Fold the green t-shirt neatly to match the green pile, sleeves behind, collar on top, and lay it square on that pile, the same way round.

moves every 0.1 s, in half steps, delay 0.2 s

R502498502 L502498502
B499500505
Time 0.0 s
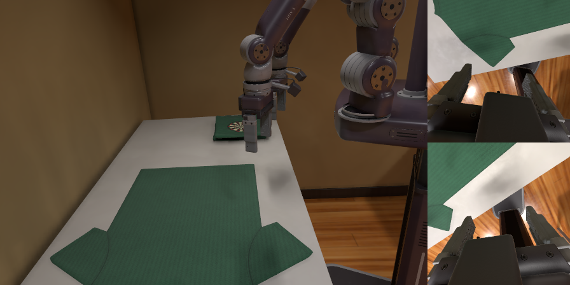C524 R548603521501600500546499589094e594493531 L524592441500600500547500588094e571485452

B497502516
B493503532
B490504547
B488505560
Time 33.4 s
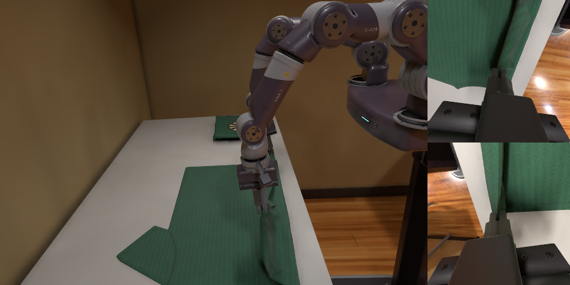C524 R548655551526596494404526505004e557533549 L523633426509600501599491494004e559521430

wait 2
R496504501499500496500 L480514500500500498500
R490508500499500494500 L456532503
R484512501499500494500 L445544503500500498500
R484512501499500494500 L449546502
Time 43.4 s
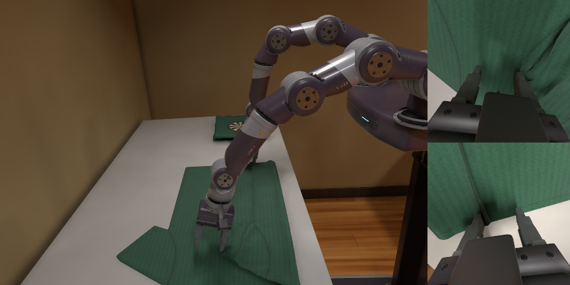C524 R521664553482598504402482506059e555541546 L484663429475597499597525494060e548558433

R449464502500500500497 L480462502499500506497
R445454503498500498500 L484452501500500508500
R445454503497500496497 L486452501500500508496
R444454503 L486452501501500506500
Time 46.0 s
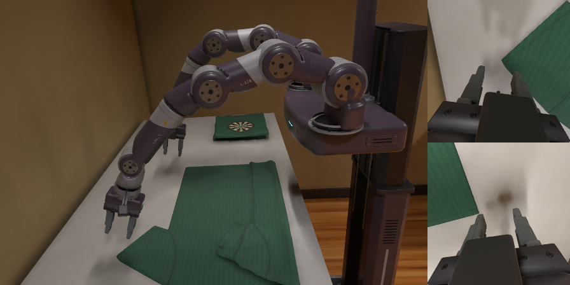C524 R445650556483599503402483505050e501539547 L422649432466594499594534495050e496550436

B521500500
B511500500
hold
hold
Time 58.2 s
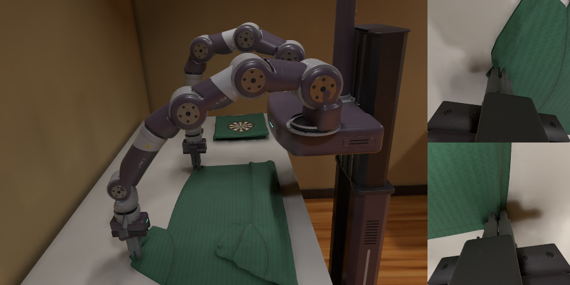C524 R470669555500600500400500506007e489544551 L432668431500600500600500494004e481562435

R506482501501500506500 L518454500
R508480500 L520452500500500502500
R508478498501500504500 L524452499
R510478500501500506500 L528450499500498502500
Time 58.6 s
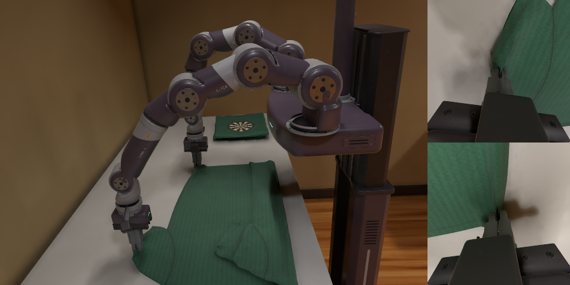C524 R471667555497600501400497506006e490540551 L435661431499600500600501494004e482552435

R512478500501500506500 L532450498
R514478499501500506500 L538448499498500502500
R516478499501500506500 L542448498
R516478499501500506500 L548452497500500502500
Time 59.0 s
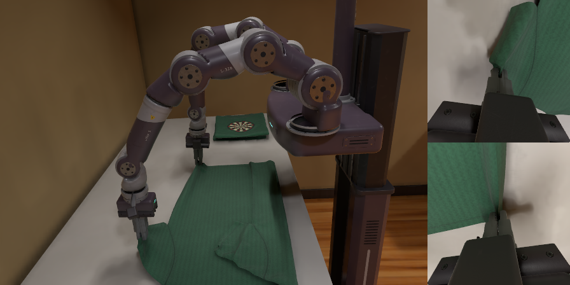C524 R472662555493600502400493506006e491536551 L440651430497600500600503495004e485539434

R516478501501500506500 L552454496500500502500
R520480500501500506500 L556458497
R522482500501500506500 L560460496500500502500
R522482500501500506500 L565466497500500502500
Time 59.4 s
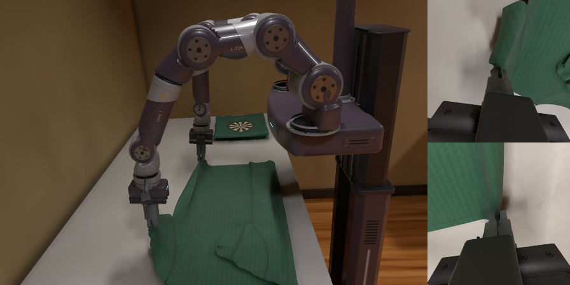C524 R475658555489599502401489506006e493531551 L450641430494600500600506494004e491526434

R524484499501500506500 L569470497498500502500
R524488497504500507500 L571478496
R522490498504500507500 L571484496500500502500
R522492500502500508500 L571492496500500502500
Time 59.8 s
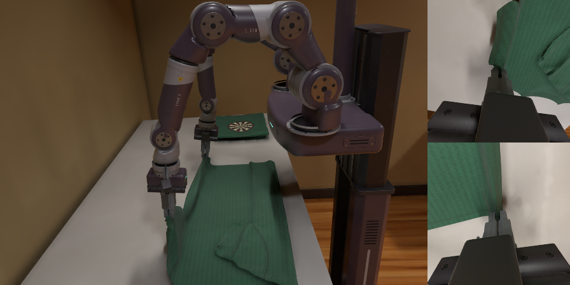C524 R479655555485599503401485506006e496527551 L461634429492600499600508494004e500515434

R524494499501500506500 L572496494498500502500
R524498499501500506500 L573504496498500502500
R524500499503500506500 L569510497
R522502500504500507500 L566516495498500502500
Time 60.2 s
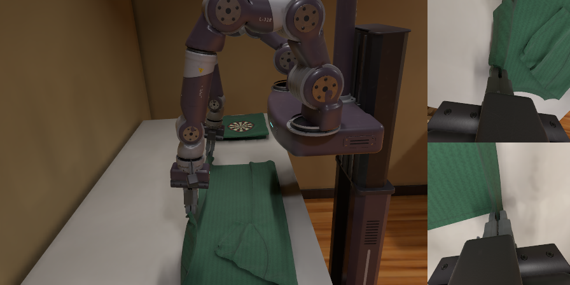C524 R484653554479598505402479506006e498526551 L478632428490599499599510494004e507509433

R520504498502500508500 L562522496
R518508498501500506500 L560528496498500502500
R520510500503500506500 L554532495498500502500
R518512500503500506500 L550536496498500502500
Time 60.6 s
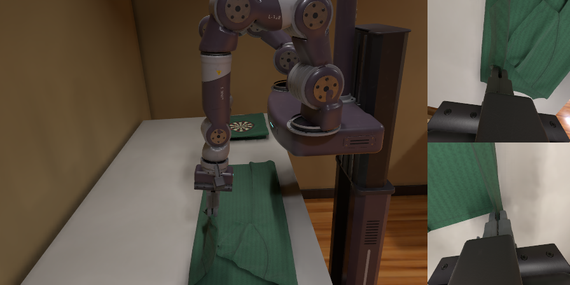C524 R488653554475596506404474505006e498527552 L492635427488599498599511494004e510510431

R516512499501500506500 L546538497498500502500
R512512500501500506500 L542540498499500504500
R512514500501500506500 L536542499
R512516500503500506500 L530542498498500502500
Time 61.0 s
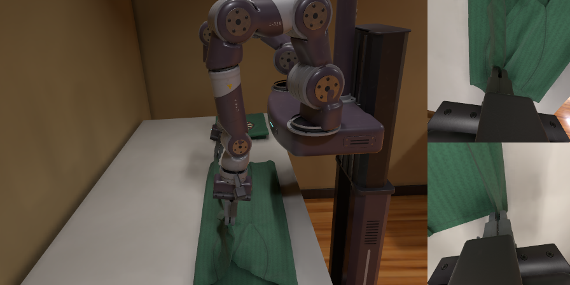C524 R492656554471595508405470505006e498532552 L502643427487599497599513494004e509516429

R510514498503500506500 L526542497
R506514499501500506500 L522540498498498502500
R506514501501500504500 L518538500
R506514501501500504500 L516536501498500502500
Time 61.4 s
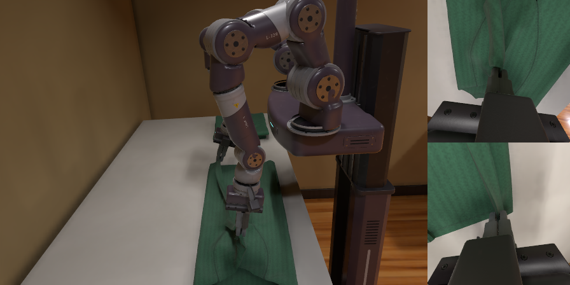C524 R494659554467594509406467504006e498537553 L508652426485599496599514494004e507526426

R506510501501500504500 L512532500
R504506499 L506518499498500502500
L502506500
Le526494507
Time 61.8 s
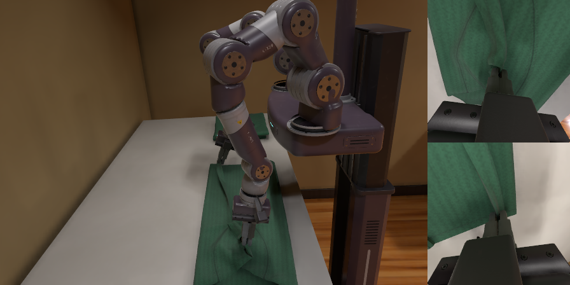C524 R495662554464593510407464504006e498541553 L511660426484599495599515494004e505536424

Le526494507
hold
hold
hold
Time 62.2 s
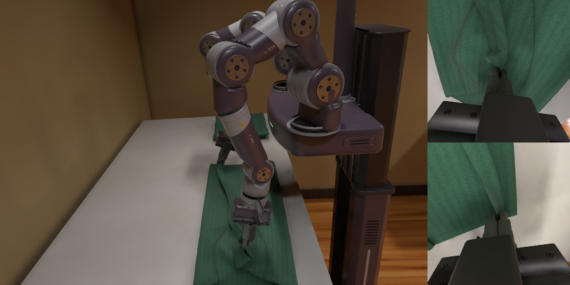C524 R495663553464593510407464504006e498542553 L511661426484599495599516494004e508536425

hold
hold
R504498501 L508496500502500498500
R506496501499500496514 L514496499503500493516
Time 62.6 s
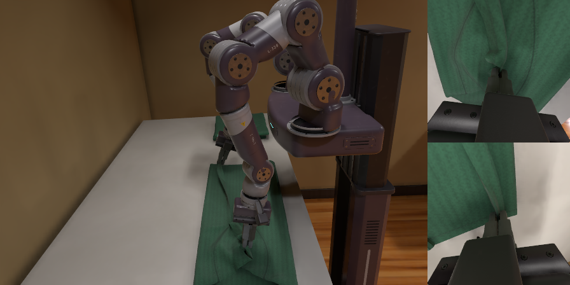C524 R495663553464593510407464504006e498541553 L511661426484599495599516494004e508536425

R508496498497500486500 L512498500502500491500
R508496498494500479530 L510498498504500489521
R506496499493500475500 L508498498504500487500
R506496501493500473520 L508498500504500487519
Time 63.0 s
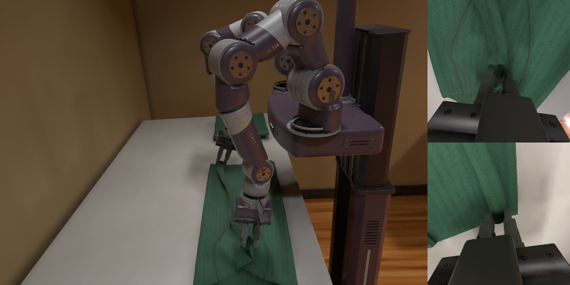C524 R496662554466594509406466504020e498540553 L513660426487599496599513494020e508535425

R508498500493500473500 L506498501504500487500
R508498500493500475500 L508500498504500487500
R512500500493500475500 L512502498505500485500
R514506499493500473500 L514504499506500480500
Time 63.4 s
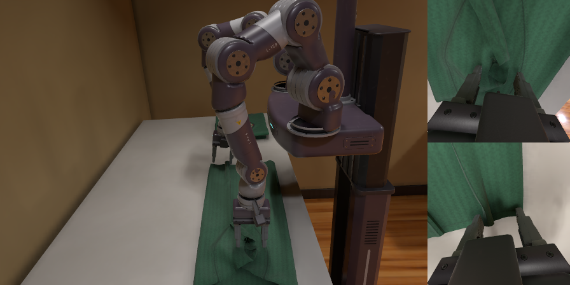C524 R497662553487599504401486505060e497535554 L514660426497600499600503494060e507534424

R516508499492500471500 L512506500508500478500
R516508499493500473500 L514506499508500480500
R522504498495500483500 L526502499507500486500e486510478
R530502498496500493500 L538500499505500493500e495508474
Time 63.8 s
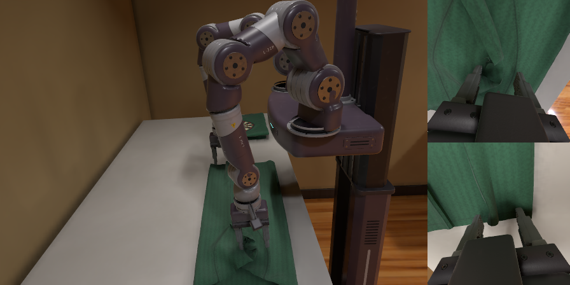C524 R499663553506600498400506505060e495535555 L517661426510599504599490494060e505535422

R536500499499500496500 L546500497505500495500
R538500497497500496500 L549500499506500497500
R536498497 L547498499506500497500
R534498497498500498500 L545498499506500497500
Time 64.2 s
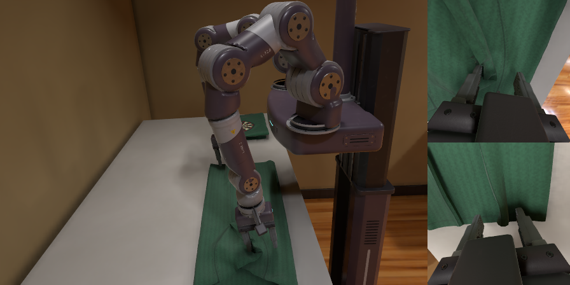C524 R504664553515599495401515505060e494537557 L522662425517598508598483494060e504537417

R534498497497500496500 L544500497506500499500
R534498497 L544500497506498499500
R536500499499502496500 L546498497508498500500
R534496497499502496496 L544494497507500503497
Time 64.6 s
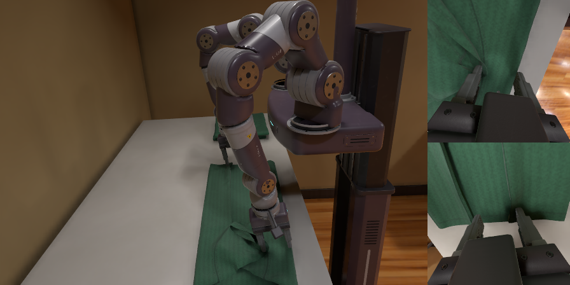C524 R512664553517598493402517505060e495537559 L533662425519597513598482493060e509538410

R529480494500500502500 L527480501501500504500
R523462493501500506497 L509464504495500505494
R521452492504500507500 L501456506491500506500
R521452492504500509497 L501454506491500508497
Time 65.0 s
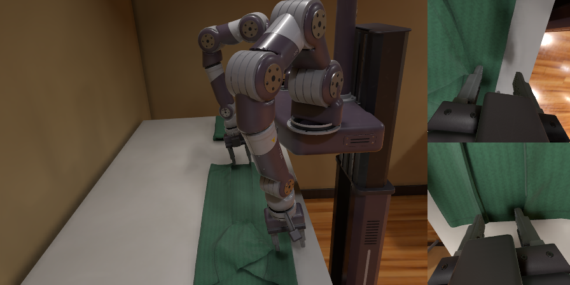C524 R519662552518598493402519505056e497536561 L541660424517597517598484493057e517538402

R523452491504500509500 L503452504493500507500
R521456492502500508500 L503456504493500507500
R513472493 L503472504
R506490497500500502500 L500490502
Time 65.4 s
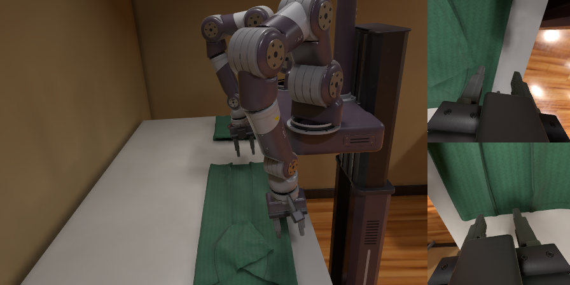C524 R522653550512599495401513506050e501527559 L541652425513598512599488493050e519527406

hold
hold
hold
hold
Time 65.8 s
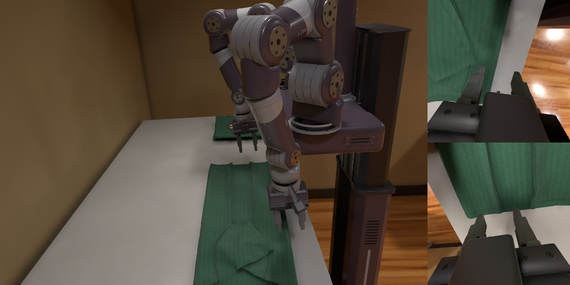C524 R524649549509599496401510506050e502523558 L541647426511599509599490494050e520524408

hold
B500499499
B497494493
B492485480
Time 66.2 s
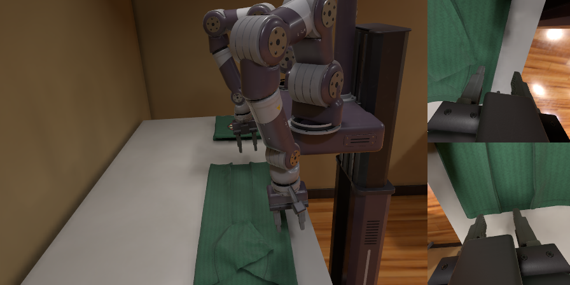C524 R524649549509599496401510506050e502523558 L541647426511599509599490494050e520524408

B487474465
B481464451
B476455440
B472449433
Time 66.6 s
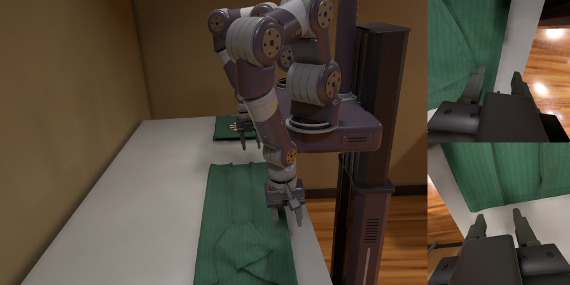C524 R530649556510599496401510511050e510523568 L540648432511599509599490488050e519524416

B471446428
B470445425
B470446425
B471449430
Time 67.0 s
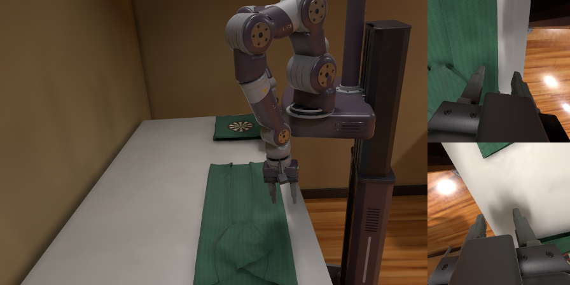C524 R558649584508599494405510530050e539523598 L544647460513599506595490470050e520524447

B474454438
B479461448
B485471461
B491481474
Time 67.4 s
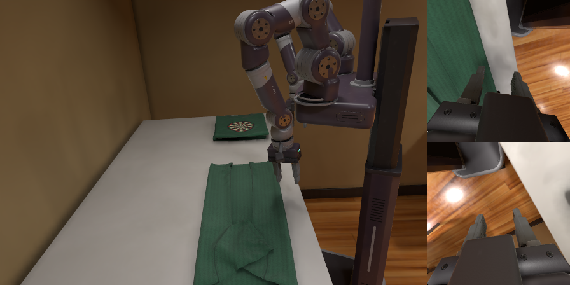C524 R589649604507599492412510547050e577523623 L552647485514599504588490453050e527524480

B496492489
hold
hold
hold
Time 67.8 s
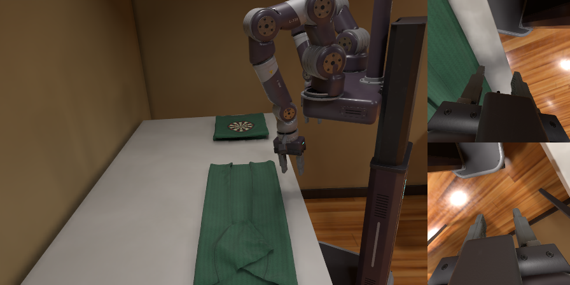C524 R608649613506599492417509556050e593523631 L559647498514599502582490444050e532524492

hold
hold
R494500491504504501500 L494498509498492502500
R484500481507508503497 L481500516494484503497
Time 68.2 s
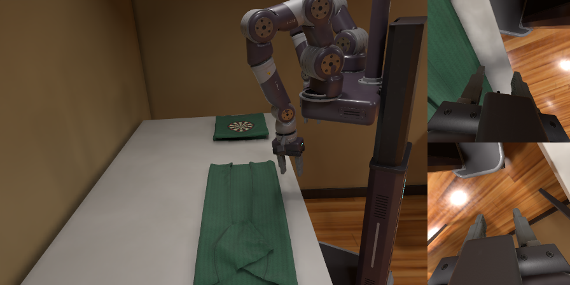C524 R607649612506599492417510556050e593523631 L558647497514599503582490444050e531524492

R477498474509510504500 L471500520494478503500
R474498472507512507500 L470500522494476503500
R474500471505514507500 L472500522494474503500
R474502471505514507500 L472500524494474503500
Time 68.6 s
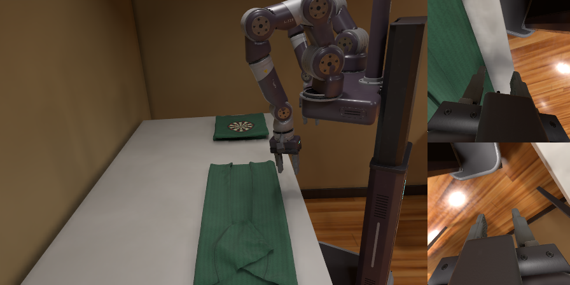C524 R604649609505600496420506560047e587524626 L555647500512599501588490453047e530523499

R473500469503514506500 L469500527496472503500
R471500467501514504496 L465500527497470505496
R469500465500516502500 L465500527497468505500e508496529
R468502463498516500500 L463500530497466505500
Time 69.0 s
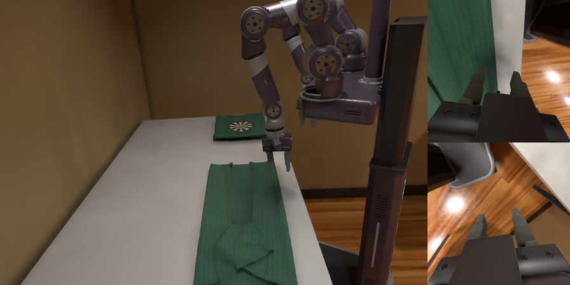C524 R598649603500600500426500568047e579525615 L548648505510599499595490471047e530522508

R468502461498516500500 L463500530497466505500
R468500461498516500500 L461500530497466505500
R466500462498518500500 L461502530499464504500
R466502462498518500500 L459502530499464504500
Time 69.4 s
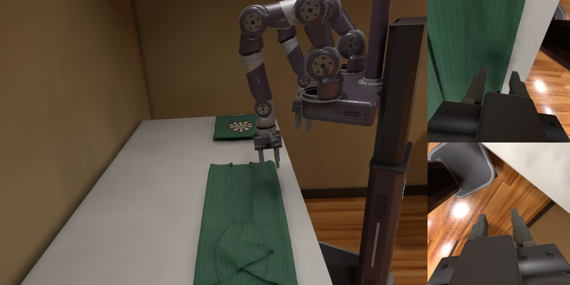C524 R591650595500600500435500576043e573525602 L540648512507600498600493496043e531522515

R464504460498518502500 L457502531499464504500
R466504460500518502500 L460504532499464504500
R463502458500518500500 L458504533501462504500
R463502458498518500500 L456504533501462504500
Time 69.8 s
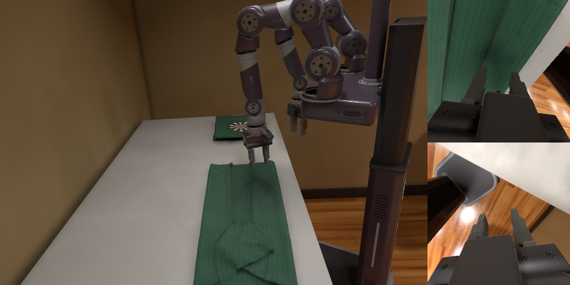C524 R583650587500600500445500584043e569524589 L531649518505600497597496522043e530522520

R464504460498518500500 L458502533501462504500
R466506462498518500500 L458504535501462504500
R464506460498518500500 L456504535501462504500e485508517
R466506460498518500500 L458504533501462504500
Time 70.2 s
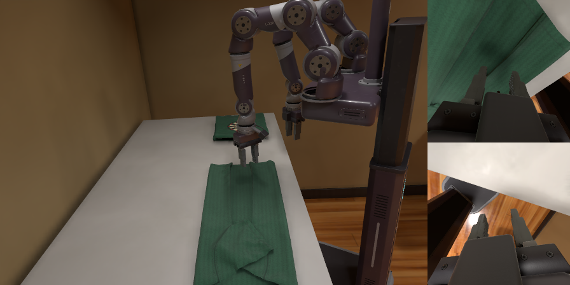C524 R575651579500600501457500590043e567524578 L522650525503600498588498548043e525524524

R466506460498518500500 L458504533501464504500
R466506460498518502500 L460506532501464504500e487512519
R466506462500518502500 L460506532498464502500e493514516
R466506464500518500500 L461506532498464502500
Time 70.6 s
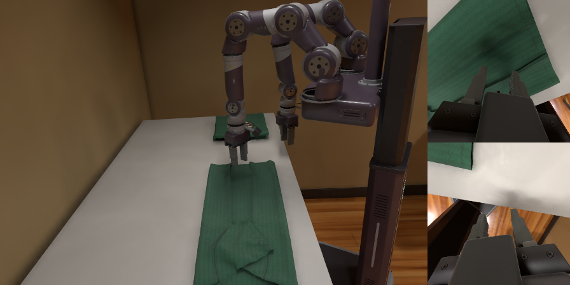C524 R568653571500600500468500595043e566525570 L514652531501600500574499568043e521526529

R468506463498516500500 L463506532500464502500
R469506465498516500500 L465506529502466502500
R469506467498516500500 L465506529500468500500
R469506467500516500500 L467506529500470500500
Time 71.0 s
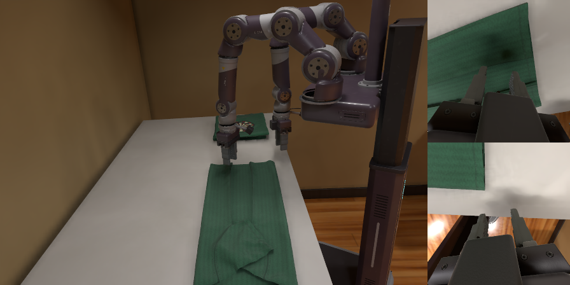C524 R560655562500600500482500598043e566527564 L504654539500600499551500586043e520529532

R471506469500514500500 L469506527500470500500
R473506469500514502500 L471506526500472502500
R476506470500514502500 L472506524500474502500
R479506474500512500500 L474506521500474502500
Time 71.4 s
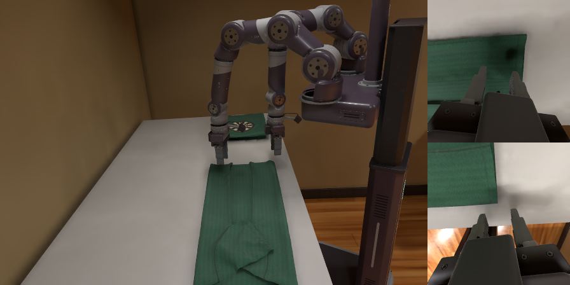C524 R553657555501600500494500600043e565530559 L497656545501600500530500596043e518533535

R481504475498510500500 L476504521500476500500
R482504479498510500500 L479504518500480500500
R489502486 L488500513500488502500
R499500496 L497498505
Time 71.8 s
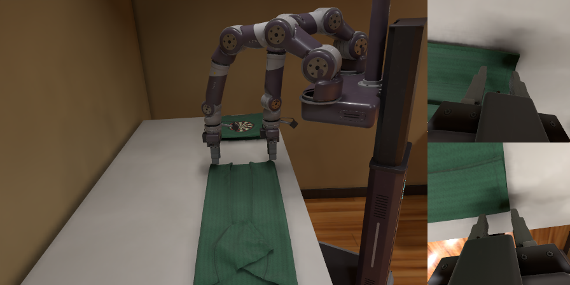C524 R548658550500600500503500600043e565532556 L490657550501600499511501599043e516537536

hold
hold
hold
hold
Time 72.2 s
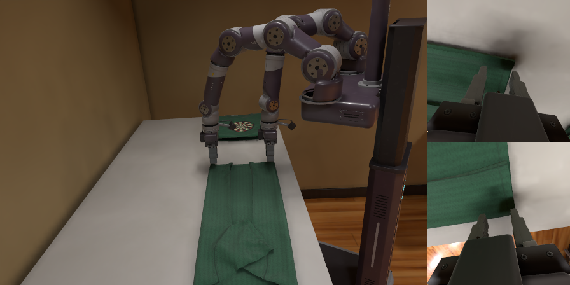C524 R546659548500600500506500600043e565533555 L489658551500600500506500600043e516538537

R502504500 L502504500
R502512500 L502512500
R502518500 L502516498
R502520500 L502518498
R502520500 L504522497
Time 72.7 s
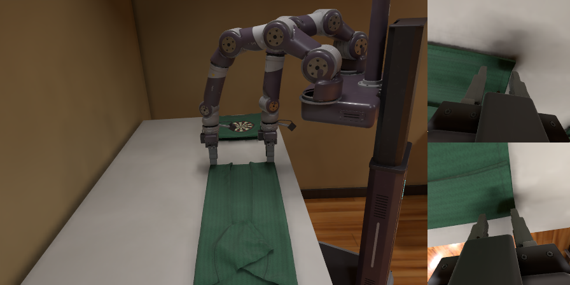C524 R546660548500600500506500600043e564534555 L488659551500600500506500600043e516539537

R504522499 L504524497
R504522499 L502522498
R502522498 L502520498
R502518500500500502497 L502516498500500500497
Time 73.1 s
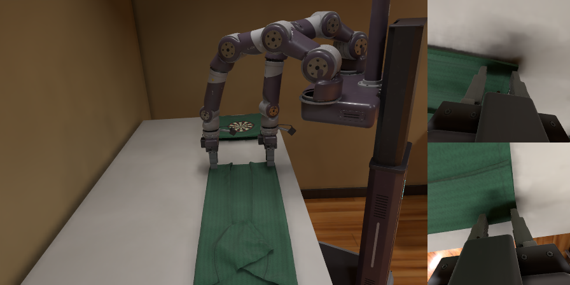C524 R546665548500600500506500600043e563539554 L488664551500600500506500600043e515544537

R502514500 L502514498
hold
R502502500
hold
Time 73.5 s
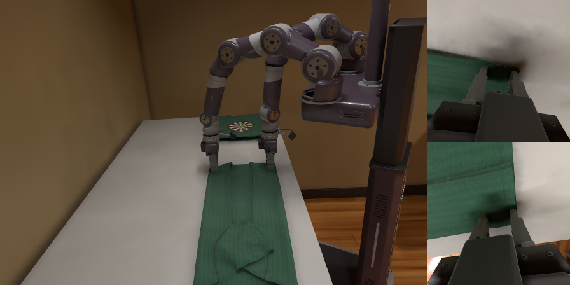C524 R546669547500600500506500600040e563543554 L488667550500600499506500600040e514547537

L502504500500500500500
L502504500500500500503
R502502502500500500503
hold
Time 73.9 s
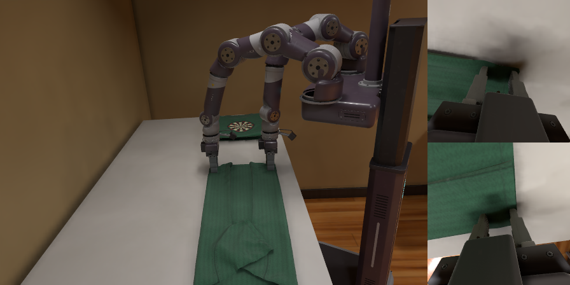C524 R546669547500600500506500600040e563543554 L488668550500600500506500600040e514547537

R502502502500500498497 L504504499500500500497
hold
hold
hold
